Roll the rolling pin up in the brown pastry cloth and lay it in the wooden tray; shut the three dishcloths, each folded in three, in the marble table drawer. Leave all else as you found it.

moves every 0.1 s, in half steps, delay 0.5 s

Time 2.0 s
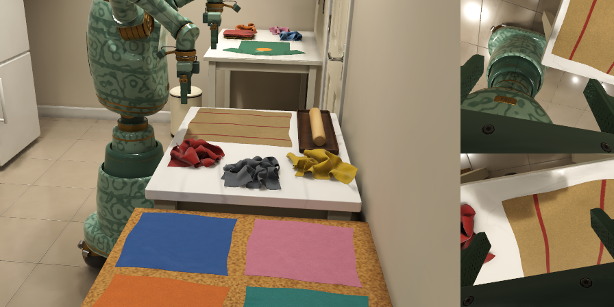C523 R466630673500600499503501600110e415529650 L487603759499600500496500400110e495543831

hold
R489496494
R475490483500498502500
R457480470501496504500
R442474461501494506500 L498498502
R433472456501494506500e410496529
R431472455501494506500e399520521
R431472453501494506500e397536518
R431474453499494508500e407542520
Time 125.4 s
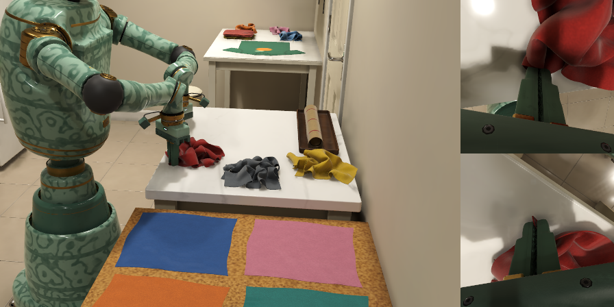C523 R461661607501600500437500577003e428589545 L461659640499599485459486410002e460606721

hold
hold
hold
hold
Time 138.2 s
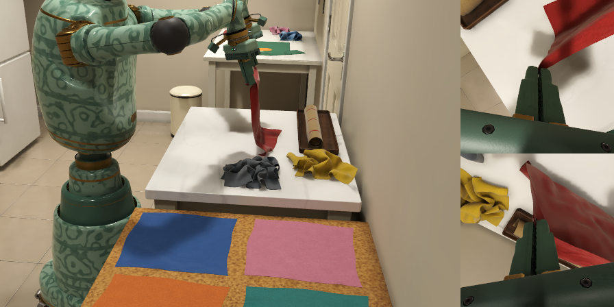C523 R518608638529596497440521577002e464561579 L522608697529596497425521437002e482577763

R467538502501500508500 L469540505501500508500
R467540500499500506500 L469540505501500506500
R467538500499500506500 L467540504501500506500
R465538502501500508500 L467538504503500507500
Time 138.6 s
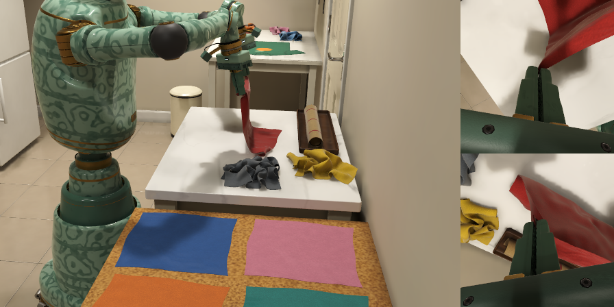C523 R510617639523597498439516578002e463564577 L515617698523597498424516437002e480582766

R465538502501500508500 L466536506503500509500
R467538502501500508500 L466538506501498508500
R465538502501500508500 L464538506501500508500
R465536502499500506500 L467536504503500507500
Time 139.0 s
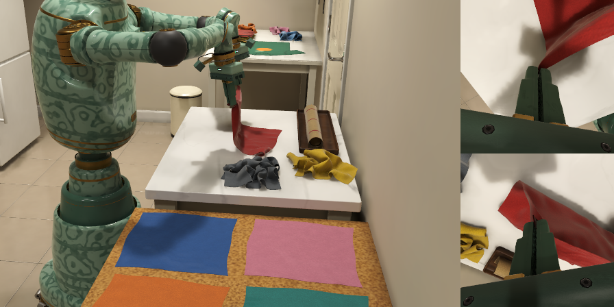C523 R504625639518598498438513578002e463568575 L508625698518598498423513437002e479587768

R465536502499500506500 L465536504503500507500
R465536502501500506500 L464538506501500506500e489530506
R463538502501500506500 L464540506501500506500
R463536502499502508500 L464538506501500506500
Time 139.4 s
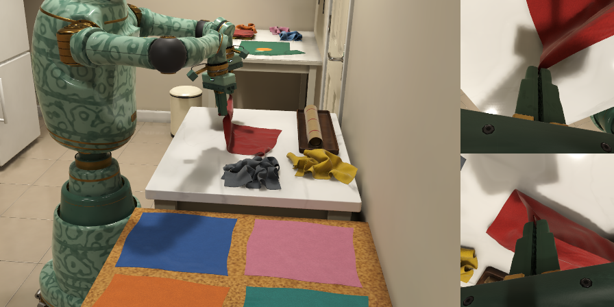C523 R497634640512599499438509578002e462572574 L501634699512599499423509437002e477591770

R463534502499500508500 L462536506501500506500
R461534503501500506500 L462534506503500507500
R459532503501500506500 L460530505503500507500
R459526501 L460526505501500504500
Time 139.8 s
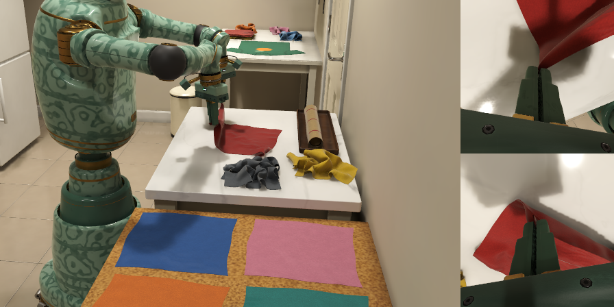C523 R490642641508600499437506578002e462577574 L494642700508600499422506437002e475596771

R457524503499500504500 L458526507501500504500
R457522503 L456522507
R455518502e494520497 L454520506
R457516503 L459516505
